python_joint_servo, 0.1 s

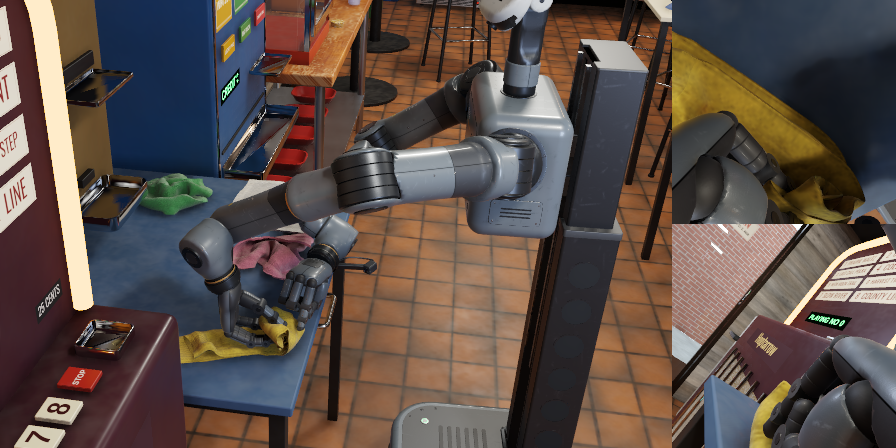R joints 50 23 -71 91 -154 8 -151, 433 257 803, 23 62 -75, 24 71 66, 0, tips 24 43 81, 23 47 124, 6 44 75, -13 40 67. L joints 89 61 -112 88 121 -76 36, 478 270 795, -87 -8 -48, -48 -6 88, 5, tips 15 -31 125, 24 -51 125, 6 -53 125, -13 -48 121. Torso joints 572. Base. Camera 279 1497 1705, 6 -87 -48, -100 -9 3
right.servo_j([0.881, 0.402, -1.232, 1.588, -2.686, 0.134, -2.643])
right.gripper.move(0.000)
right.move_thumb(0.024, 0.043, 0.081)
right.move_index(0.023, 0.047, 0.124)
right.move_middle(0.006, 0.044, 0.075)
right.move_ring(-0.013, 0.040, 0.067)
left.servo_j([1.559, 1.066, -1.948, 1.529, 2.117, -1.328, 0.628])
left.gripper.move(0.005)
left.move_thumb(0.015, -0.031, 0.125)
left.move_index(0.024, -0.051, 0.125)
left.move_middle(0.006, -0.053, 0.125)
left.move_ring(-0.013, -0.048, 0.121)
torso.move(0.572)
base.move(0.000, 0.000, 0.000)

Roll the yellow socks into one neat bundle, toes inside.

right.servo_j([0.880, 0.401, -1.232, 1.589, -2.686, 0.134, -2.643])
right.move_thumb(0.024, 0.044, 0.080)
right.move_index(0.024, 0.046, 0.124)
right.move_ring(-0.013, 0.041, 0.067)
left.servo_j([1.557, 1.065, -1.947, 1.527, 2.115, -1.326, 0.628])
left.gripper.move(0.000)
left.move_thumb(0.018, -0.051, 0.120)
left.move_index(0.023, -0.044, 0.122)
left.move_middle(0.006, -0.049, 0.123)
left.move_ring(-0.012, -0.047, 0.121)
